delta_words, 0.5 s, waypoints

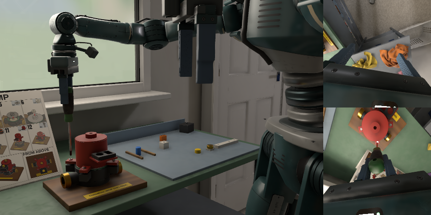R -273 131 907, -1 100 0, 0 0 -100, 31. L 47 28 467, 0 100 0, 13 0 -99, 110. Base. Camera 393, 0 17 99, 100 0 0

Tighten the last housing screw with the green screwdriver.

R right 21 up 58 away 27 tipaway 1 ccw 60 close 9 L right 0 B500500500
